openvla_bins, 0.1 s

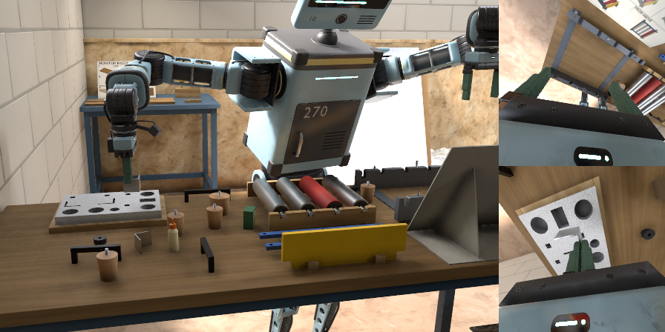R -328 34 1346, 1 96 27, 13 27 -96, 2. L 666 -206 1432, 0 96 27, -89 13 -45, 110. Base. Camera 1363, 1 -96 -27

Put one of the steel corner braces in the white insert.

112 130 131 128 124 126 0 128 128 128 128 128 128 255 128 128 128
